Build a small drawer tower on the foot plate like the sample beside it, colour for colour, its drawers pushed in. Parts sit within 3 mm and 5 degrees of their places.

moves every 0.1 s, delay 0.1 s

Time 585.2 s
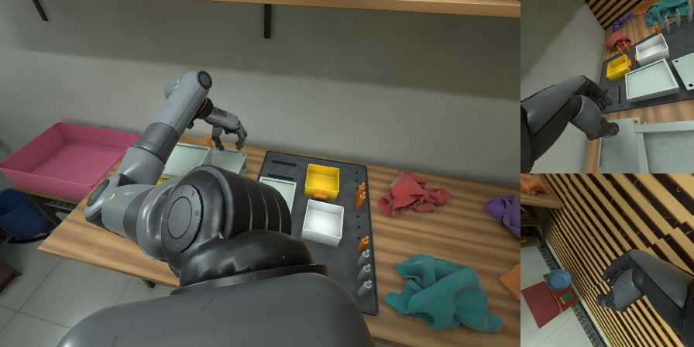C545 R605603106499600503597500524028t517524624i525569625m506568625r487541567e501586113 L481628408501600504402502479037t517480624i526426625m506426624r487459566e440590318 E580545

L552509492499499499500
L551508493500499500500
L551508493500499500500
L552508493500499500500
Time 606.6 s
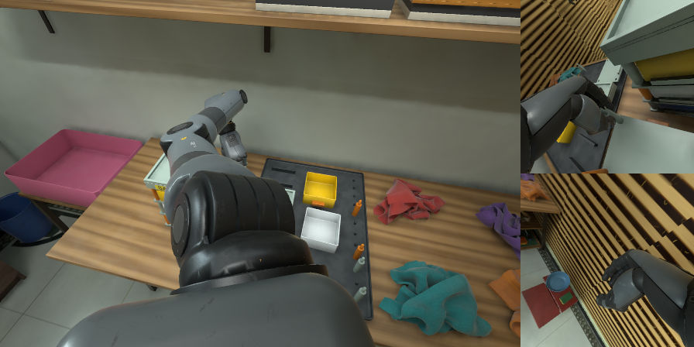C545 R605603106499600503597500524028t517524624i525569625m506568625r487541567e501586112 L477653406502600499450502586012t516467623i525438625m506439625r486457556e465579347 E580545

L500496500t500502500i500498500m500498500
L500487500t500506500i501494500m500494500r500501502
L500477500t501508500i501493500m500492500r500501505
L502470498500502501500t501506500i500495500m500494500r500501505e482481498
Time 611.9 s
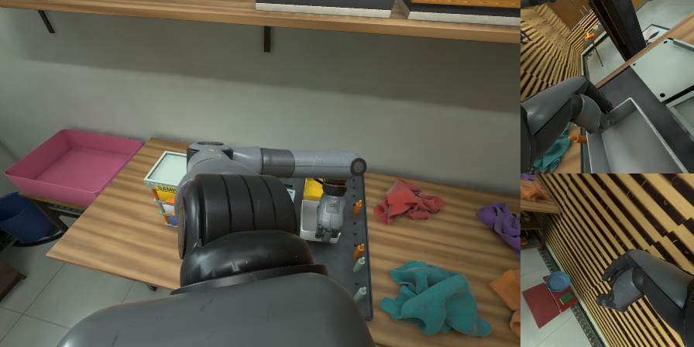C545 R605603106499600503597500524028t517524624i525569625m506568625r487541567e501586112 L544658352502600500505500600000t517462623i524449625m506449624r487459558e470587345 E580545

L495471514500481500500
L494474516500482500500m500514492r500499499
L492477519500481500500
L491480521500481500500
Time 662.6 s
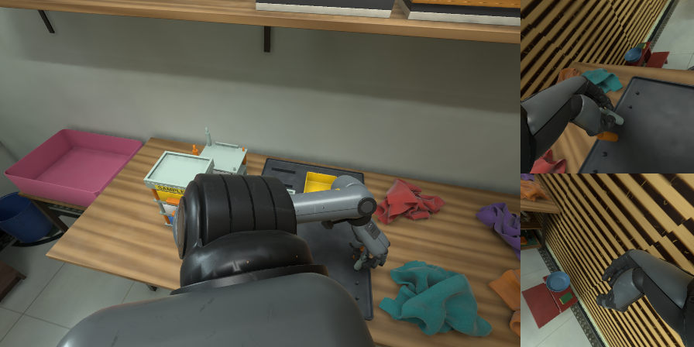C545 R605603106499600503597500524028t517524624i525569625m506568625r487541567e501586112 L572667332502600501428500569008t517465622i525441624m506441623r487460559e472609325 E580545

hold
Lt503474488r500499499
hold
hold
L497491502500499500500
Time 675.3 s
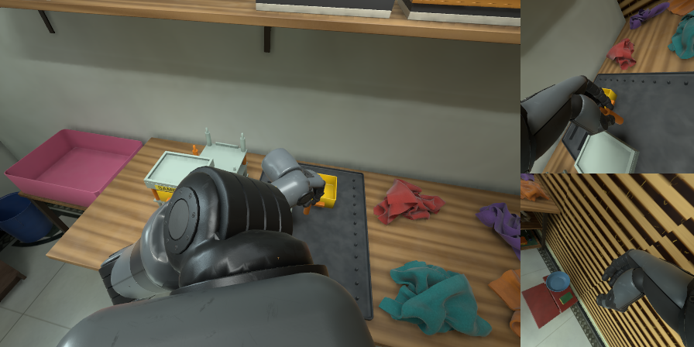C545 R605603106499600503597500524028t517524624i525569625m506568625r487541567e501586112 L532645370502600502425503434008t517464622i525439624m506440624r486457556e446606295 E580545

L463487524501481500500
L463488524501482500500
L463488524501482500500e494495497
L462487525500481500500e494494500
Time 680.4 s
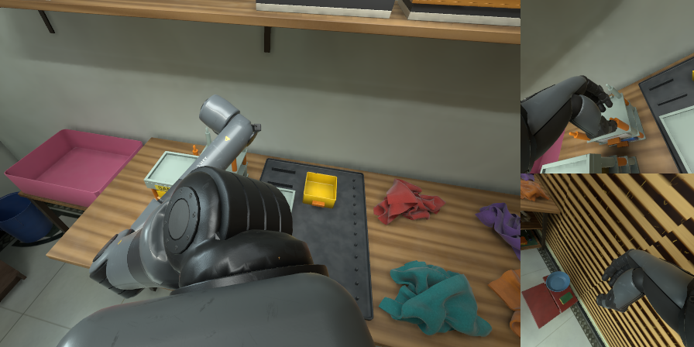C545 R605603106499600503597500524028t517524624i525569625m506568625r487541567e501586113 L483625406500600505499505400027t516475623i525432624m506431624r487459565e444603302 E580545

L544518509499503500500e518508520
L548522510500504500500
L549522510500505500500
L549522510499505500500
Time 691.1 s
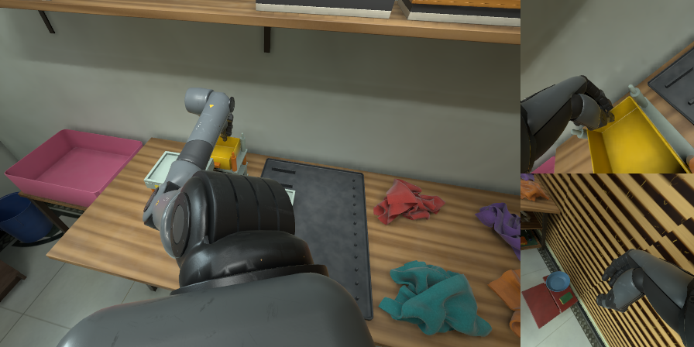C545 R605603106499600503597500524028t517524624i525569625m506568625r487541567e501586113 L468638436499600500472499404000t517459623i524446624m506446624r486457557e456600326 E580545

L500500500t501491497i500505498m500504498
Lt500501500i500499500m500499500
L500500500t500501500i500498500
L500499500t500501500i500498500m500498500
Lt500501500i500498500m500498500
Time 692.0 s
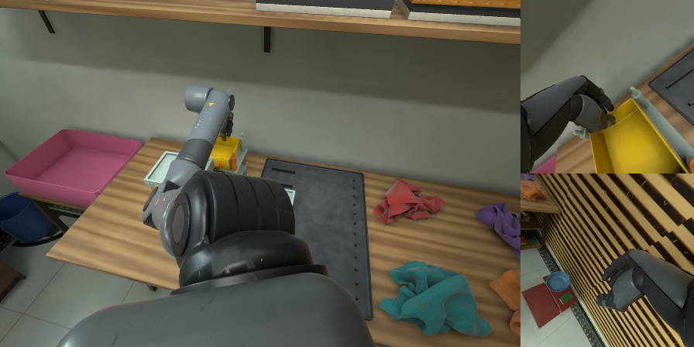C545 R605603106499600503597500524028t517524624i525569625m506568625r487541567e501586112 L468634436499600499473499404016t517469623i525436624m506437624r487458560e455599326 E580545

L509462499497487501500r500501505
L515467499497486501500r500501504
L521478499497487500500
L528489499497487500500r500500501
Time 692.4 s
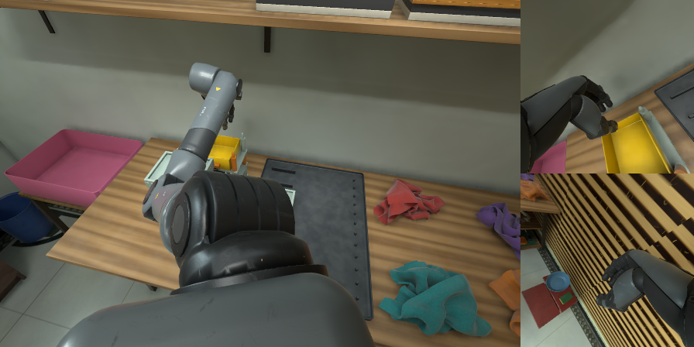C545 R605603106499600503597500524028t517524624i525569625m506568625r487541567e501586113 L473620436499600496491496400028t517476624i526431624m506431624r487460566e458597330 E580545

L532499498496486501500r500500501
L535508497496484500500
L536514496496483500500
L535518495495482499500
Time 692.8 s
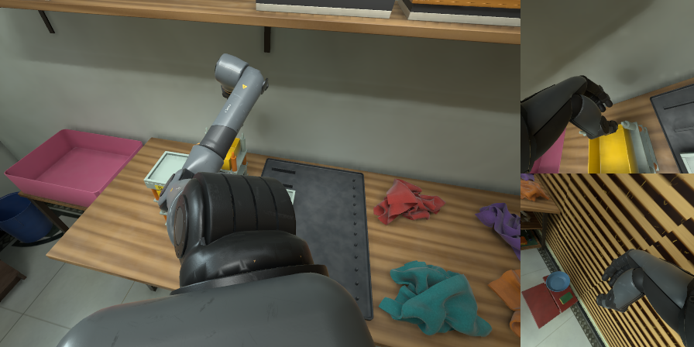C545 R605603106499600503597500524028t517524624i525569625m506568625r487541567e501586112 L487620434501600490514490401028t517476624i526431624m506431624r487460567e466600333 E580545

L532519495496482499500
L529522492496482499500
L526523488496482498500
L522524483496482498500
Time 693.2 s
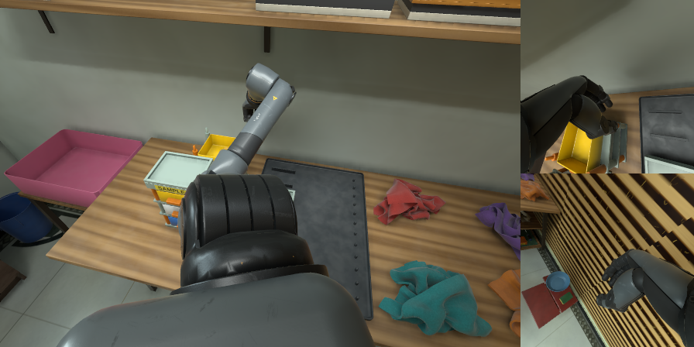C545 R605603106499600503597500524028t517524624i525569625m506568625r487541567e501586112 L501629431506599485540484410028t517476624i526431624m506431624r487460567e477603334 E580545

L516525479496482498500
L509525475497482498500
L504524472497482498500e504516482
L497523470497482497500
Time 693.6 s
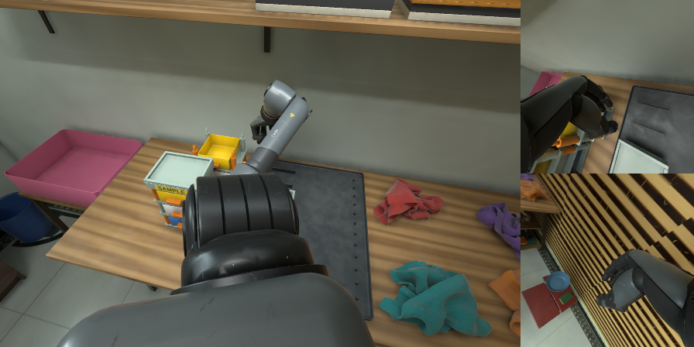C545 R605603106499600503597500524028t517524624i525569625m506568625r487541567e501586112 L507640421514598483563478425028t517476624i526431624m506431624r487460567e482610328 E580545

L491522469497482497500
L487521467497482497500
L486521466497482497500
L485521465497482496500
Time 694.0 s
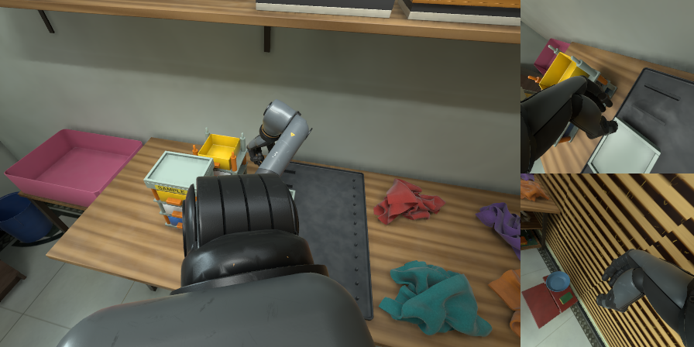C545 R605603106499600503597500524028t517524624i525569625m506568625r487541567e501586112 L504649407523596485580472446028t517476624i526431624m506431624r487460567e482617316 E580545

L484522465497483496500
L485523467498484497500
L487524472498485498500
L491521481499489498500
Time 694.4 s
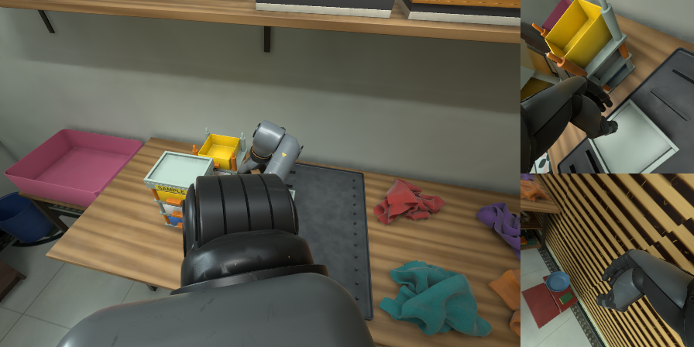C545 R605603106499600503597500524028t517524624i525569625m506568625r487541567e501586112 L498659393532594489589466469028t517476624i526431624m506431624r487460567e482622302 E580545

L496517490499493499500e499502489
L498510496
hold
hold
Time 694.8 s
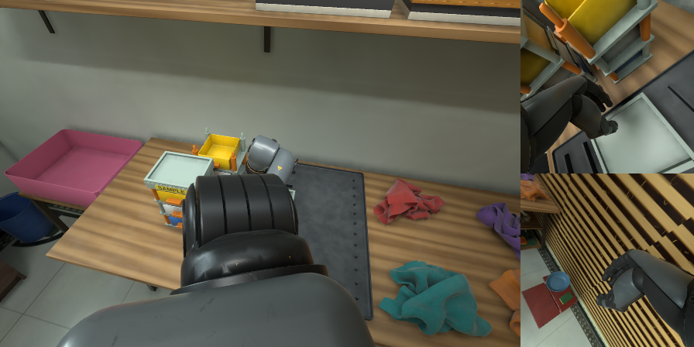C545 R605603106499600503597500524028t517524624i525569625m506568625r487541567e501586112 L496665389535593491591464478028t517476624i526431624m506431624r487460567e482623299 E580545

hold
hold
hold
L500507500t500497500i500502500m500502500
L500514500t500494500i500504500m500505500
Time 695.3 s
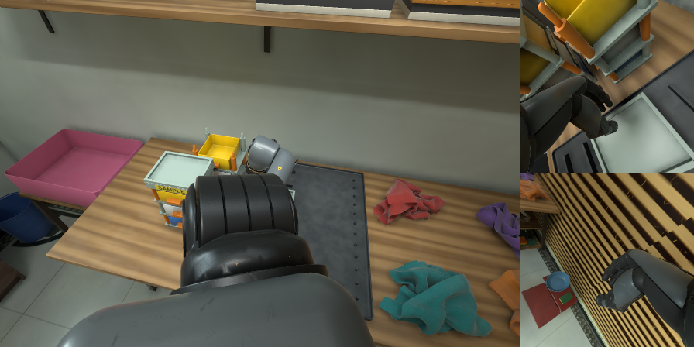C545 R605603106499600503597500524028t517524624i525569625m506568625r487541567e501586112 L496666389534593491591464477028t517475624i526431624m506431624r487460567e482623299 E580545

L500516500
L500513500t500495500i500504500m500505500
L500509499t500495500i500504500m500505500
L500504499t500496500i500504500m500505500
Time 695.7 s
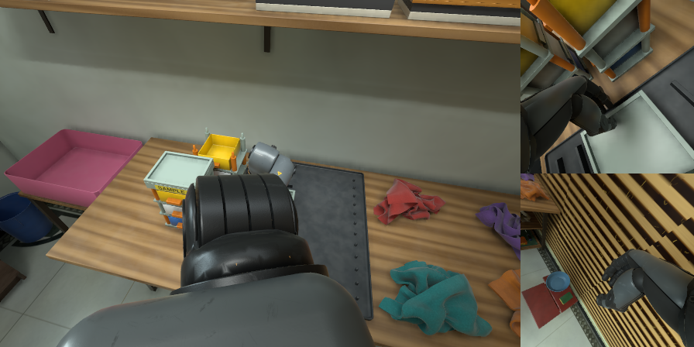C545 R605603106499600503597500524028t517524624i525569625m506568625r487541567e501586112 L496672389534593491591464477015t517469624i525437624m506438625r487460567e482623299 E580545

L500502500t500495500i500504500m500505500
Lt500494499i500504500m500505500
Lt500493499i500504500m500505500
Lt500492499i500504500m500501500
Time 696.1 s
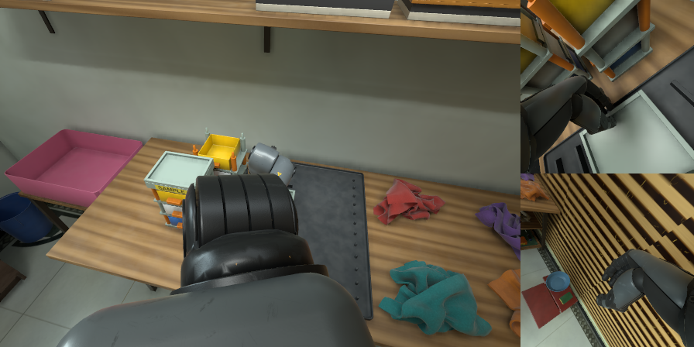C545 R605603106499600503597500524028t517524624i525569625m506568625r487541567e501586113 L496672389535593491591464477010t516468624i525441625m506442625r487460567e482623299 E580545

Li500505500
Lt501491499i500501500
Lt501490499i500499500
Lt502483495i499507497m500507497r500500499
Lt504472488i499514495m500513494r500500497
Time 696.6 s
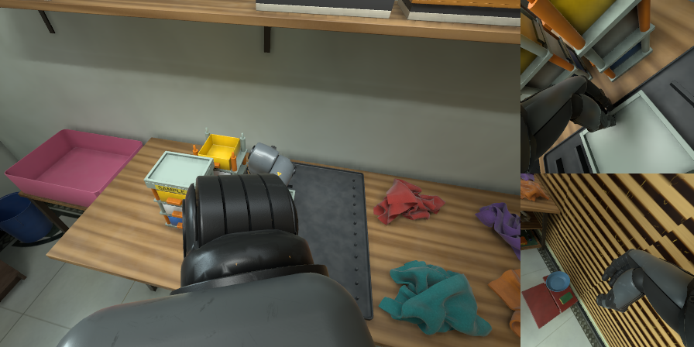C545 R605603106499600503597500524028t517524624i525569625m506568625r487541567e501586113 L496671389535593491590464477006t516465625i524442625m506442625r487460566e482623299 E580545

Lt506463481i498519492m500518491
Lr500500497
Lt506464482i499518493m500517491r500500497
L501502499r500500497
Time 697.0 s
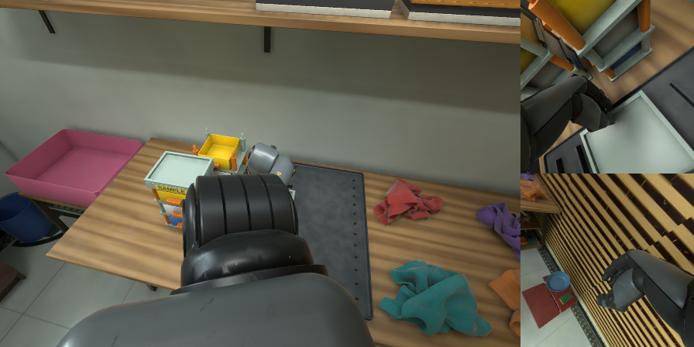C545 R605603106499600503597500524028t517524624i525569625m506568625r487541567e501586113 L496671389535593491591464477003t516464624i524444624m506443625r487460563e482623299 E580545

L503492500499503500500r500500497
L506480503499506500500
L510466512500511500500i499518492r500499497
L513458520500515499500
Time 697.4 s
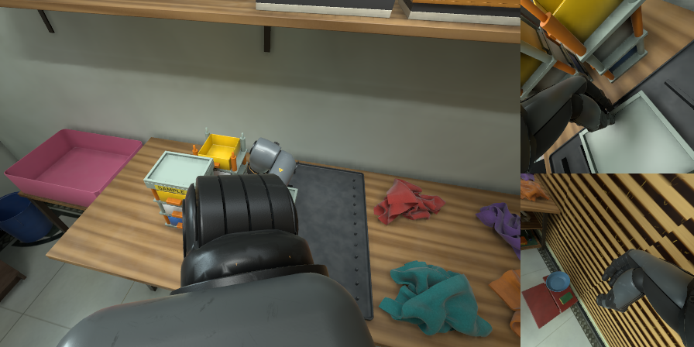C545 R605603106499600503597500524028t517524624i525569625m506568625r487541567e501586112 L498663391533593487588464469003t516464624i524444625m506444625r487459560e482622302 E580545

L515457526500518499500
L515460530500519500500r500499498e497486536
L515464531500519500500e498484537
L514465531500519499500e500482536
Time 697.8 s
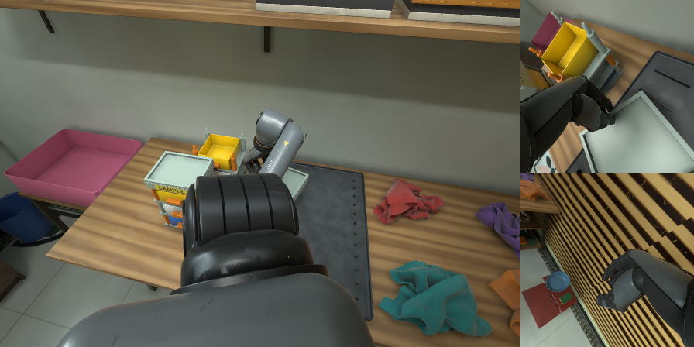C545 R605603106499600503597500524028t517524624i525569625m506568625r487541567e501586112 L505646403528593479576464446003t516464624i524444625m506444624r487458557e481617317 E580545

L513466530500519499500
L511467530500519499500
L507468530500519499500
L501469530500518500500
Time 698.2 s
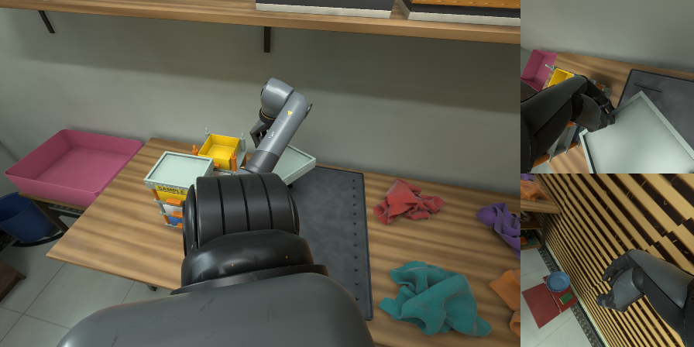C545 R605603106499600503597500524028t517524624i525569625m506568625r487541567e501586112 L509632416521593471557464426003t516463624i524444625m506444624r487458557e482608331 E580545

L494472528500517500500
L488475525501516499500
L480478523501516499500
L473481521500517500500
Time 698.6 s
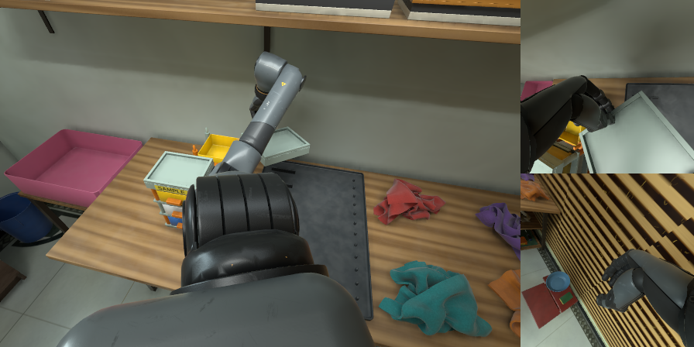C545 R605603106499600503597500524028t517524624i525569625m506568625r487541567e501586112 L504621427513593466537464414003t516463624i524444625m506444624r487458557e480597341 E580545

L467484518500518500500
L462488515500518499500
L458492513500518499500
L455494511501519500500
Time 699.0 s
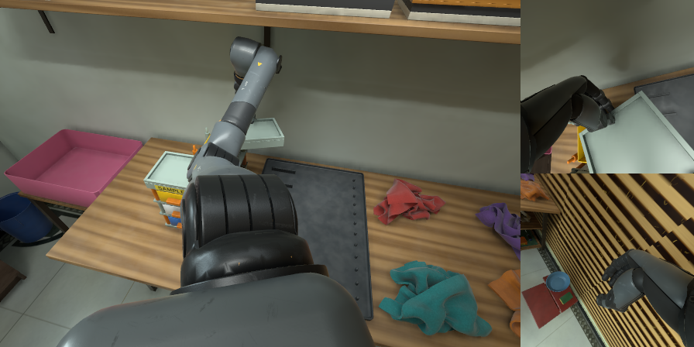C545 R605603106499600503597500524028t517524624i525569625m506568625r487541567e501586112 L485616435503593463508463407003t516463624i524444625m506444624r487458557e473589345 E580545

L453495510501519500500
L452497510500519500500
L456502509500517501500
L462507508500514501500
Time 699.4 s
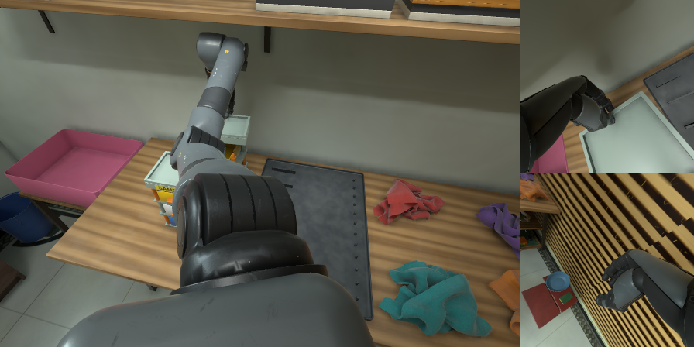C545 R605603106499600503597500524028t517524624i525569625m506568625r487541567e501586112 L467615439494593464486464408003t516463624i524444625m506444624r487458557e467580347 E580545

L476510505500509500500
L489510502500505500500
L497507500500503501500
L500502500
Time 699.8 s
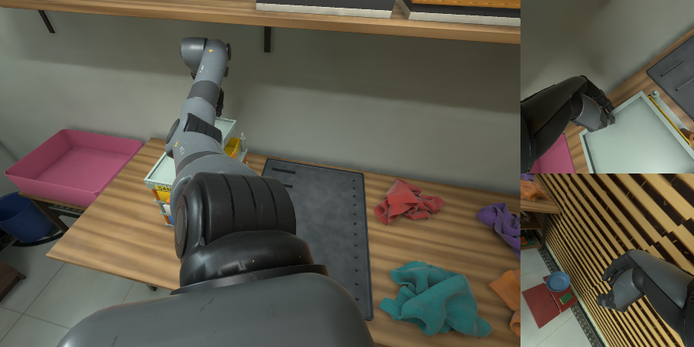C545 R605603106499600503597500524028t517524624i525569625m506568625r487541567e501586112 L460619440490593465477463410003t516463624i524444625m506444624r487458557e467576348 E580545

hold
hold
hold
L505500498502500498500
L509499497504500496500
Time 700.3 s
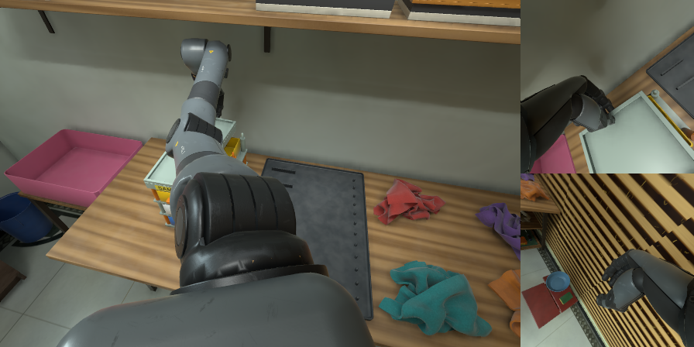C545 R605603106499600503597500524028t517524624i525569625m506568625r487541567e501586112 L460619440490593465476464410003t516463624i524444625m506444624r487458557e467578348 E580545

L513499496505500495500
L515500495504500495500
L514502495502500497500
L511502497501500499500
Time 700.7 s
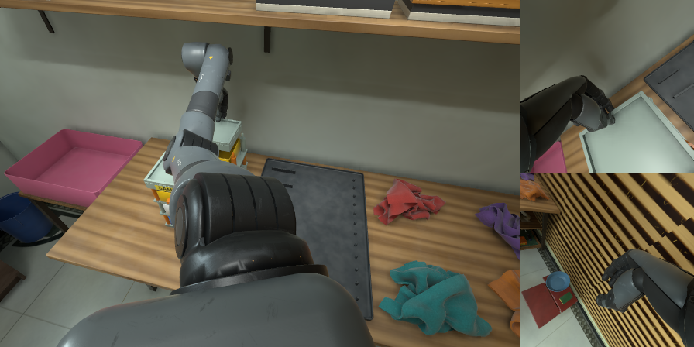C545 R605603106499600503597500524028t517524624i525569625m506568625r487541567e501586112 L466620439497596472474472408003t516463624i524444625m506444624r487458557e465585344 E580545

L507501499
hold
hold
hold
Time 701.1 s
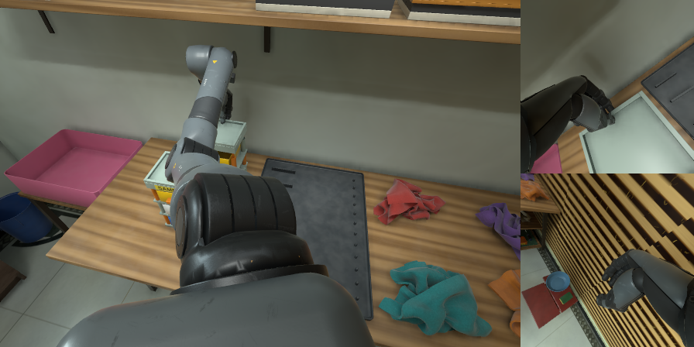C545 R605603106499600503597500524028t517524624i525569625m506568625r487541567e501586112 L468621438497596473474473407003t516463624i524444625m506444624r487458557e465586343 E580545

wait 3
L500500499
L500502499
L499504499t506465483i498519491r500499500
L500504500
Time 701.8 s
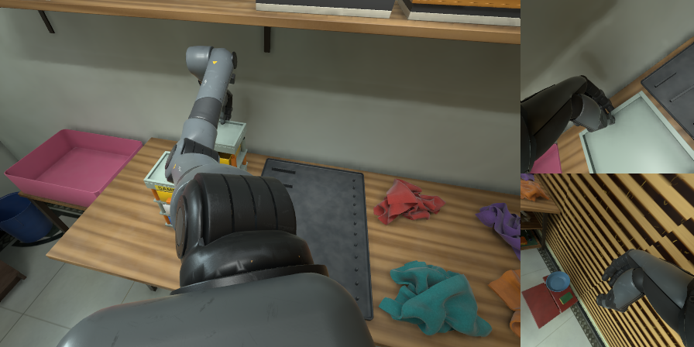C545 R605603106499600503597500524028t517524624i525569625m506568625r487541567e501586112 L468622438497596473474473407003t516463624i524444625m506444624r486458556e465587343 E580545

L500505500
L500505500
L500505500
L500505500
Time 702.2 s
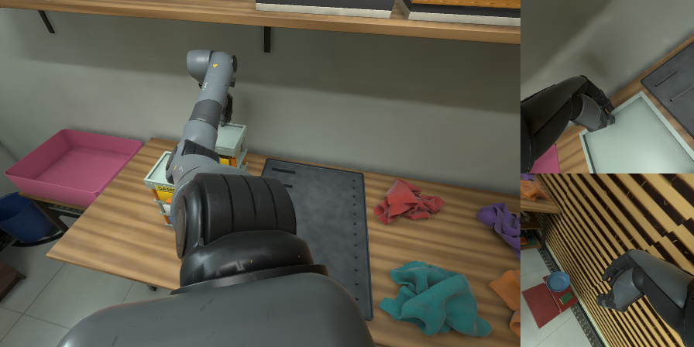C545 R605603106499600503597500524028t517524624i525569625m506568625r487541567e501586112 L468624438497596473474473407002t516464624i524445625m506444624r486457556e466587342 E580545

L500505500
L500505500
L500505500
L500504499
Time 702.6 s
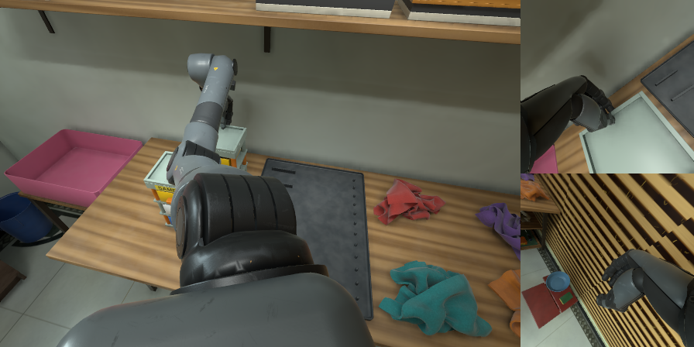C545 R605603106499600503597500524028t517524624i525569625m506568625r487541567e501586112 L468627438497596473474473407002t516464624i524445625m506444624r486457556e466588342 E580545

L500502499
hold
L500501500
hold
Lt504473489i499514494m500512494
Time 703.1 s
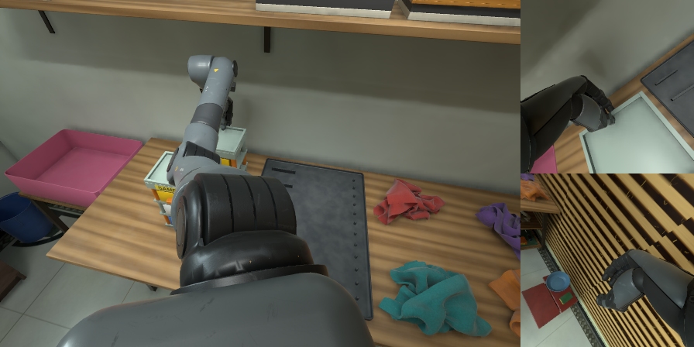C545 R605603106499600503597500524028t517524624i525569625m506568625r487541567e501586113 L468627438497596472474473407003t516464624i524444625m506444624r486457556e466588342 E580545

Lt501490497i500505498m500504498
L500500500t500501500i500499500m500499500
Lt500501500i500499500
L500499500t500501500i500498500m500498500
Lt500501500i500498500m500497500
L500496500t500505499i501494500m500494500r500501502
L501488499501500500500t501511499i501490500m500489500r500501505
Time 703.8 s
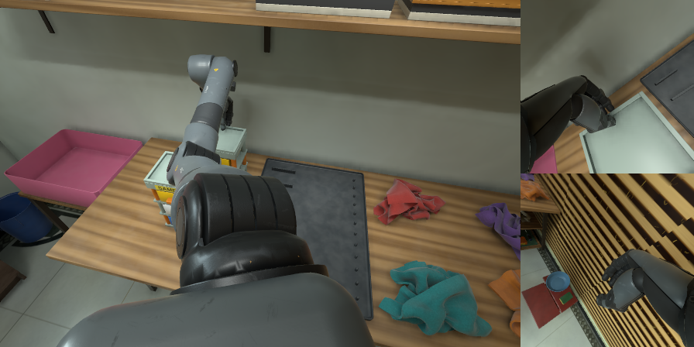C545 R605603106499600503597500524028t517524624i525569625m506568625r487541567e501586112 L468627438497596472474472408009t516467625i525441625m506441624r486457557e466588342 E580545

L504480496502500499500t501514499i501486500m500485500r500503507
L512478489503500499500t501513500i501487500m500487500r500502507e492509490
L520480481504500499500t500507500r500501505
L529484473506499498500t500503500r500500503
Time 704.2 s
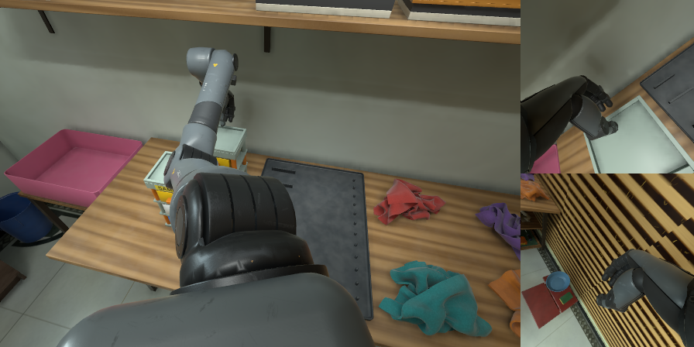C545 R605603106499600503597500524028t517524624i525569625m506568625r487541567e501586112 L472619435498597476474476406038t517481624i526427625m506426624r487460564e463592338 E580545

L536490468507499498500
L540495465507500498500r500500501
L541499465507500498500
L541501465508500497500
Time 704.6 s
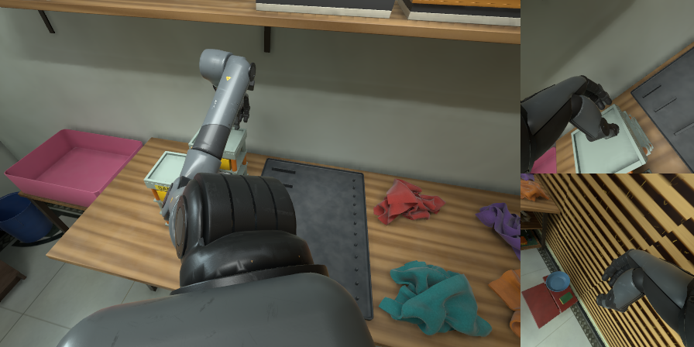C545 R605603106499600503597500524028t517524624i525569625m506568625r487541567e501586112 L487615421500599487474488404041t517482624i526425625m506424624r487460566e464606325 E580545

L540502465507500497500
L536502467506500498500
L532502472505500498500
L524501480503500499500
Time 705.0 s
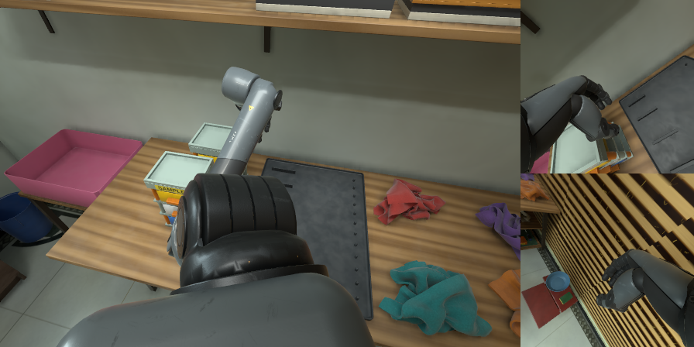C545 R605603106499600503597500524028t517524624i525569625m506568625r487541567e501586113 L504615407504600499474500403041t517482624i526424625m506424624r487460566e468615313 E580545

L516501487502500499500
L508501494
L502501498
hold
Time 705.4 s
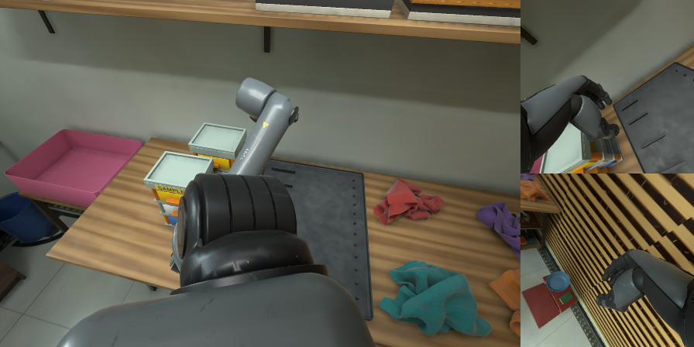C545 R605603106499600503597500524028t517524624i525569625m506568625r487541567e501586112 L510615402505600502475503403041t517482624i526424625m506424624r487460566e469616310 E580545

hold
hold
hold
hold
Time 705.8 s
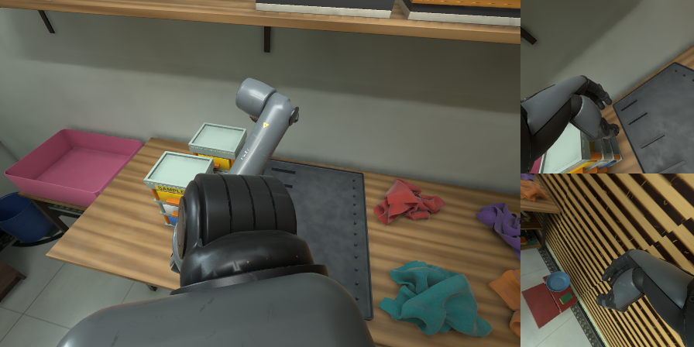C545 R605603106499600503597500524028t517524624i525569625m506568625r487541567e501586112 L510615402505600502474503403041t517482624i526424625m506424624r487460566e469616310 E580545

hold
hold
hold
hold
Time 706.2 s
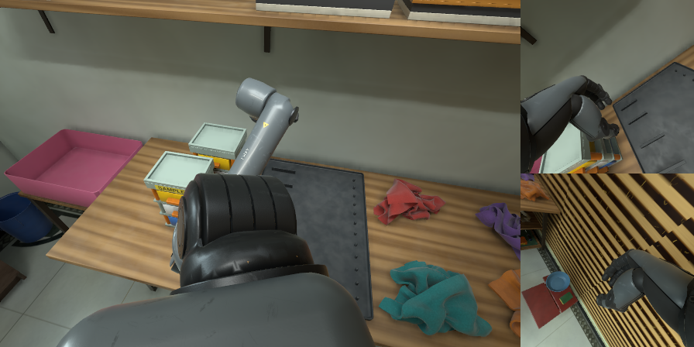C545 R605603106499600503597500524028t517524624i525569625m506568625r487541567e501586112 L510615402505600502474503403041t517482624i526424625m506424624r487460566e469616310 E580545

done
